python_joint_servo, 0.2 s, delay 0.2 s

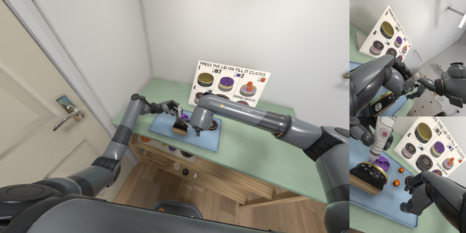R joints 59 48 -64 112 -142 95 -92, 495 -75 883, -6 -7 -100, 95 -32 -3, 36, tips 17 21 124, 26 73 125, 6 73 124, -13 40 67. L joints 23 14 1 80 106 -86 14, 541 49 959, -60 -80 5, -80 60 -1, 14, tips 17 -30 123, 25 -61 125, 6 -60 124, -14 -43 57. Torso joints 649. Base. Camera 128 11 1401, 65 9 -75, 14 -99 0
right.servo_j([1.036, 0.841, -1.122, 1.952, -2.471, 1.653, -1.608])
right.gripper.move(0.036)
right.move_thumb(0.017, 0.021, 0.124)
right.move_index(0.026, 0.073, 0.125)
right.move_middle(0.006, 0.073, 0.124)
right.move_ring(-0.013, 0.040, 0.067)
left.servo_j([0.409, 0.243, 0.016, 1.389, 1.845, -1.495, 0.238])
left.gripper.move(0.014)
left.move_thumb(0.017, -0.030, 0.123)
left.move_index(0.025, -0.061, 0.125)
left.move_middle(0.006, -0.060, 0.124)
left.move_ring(-0.014, -0.043, 0.057)
torso.move(0.649)
base.move(0.000, 0.000, 0.000)

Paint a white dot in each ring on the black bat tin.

right.move_ring(-0.013, 0.040, 0.066)
left.servo_j([0.410, 0.244, 0.017, 1.392, 1.845, -1.494, 0.241])
left.gripper.move(0.000)
left.move_thumb(0.020, -0.042, 0.120)
left.move_index(0.024, -0.054, 0.123)
left.move_middle(0.006, -0.055, 0.122)
left.move_ring(-0.014, -0.043, 0.056)
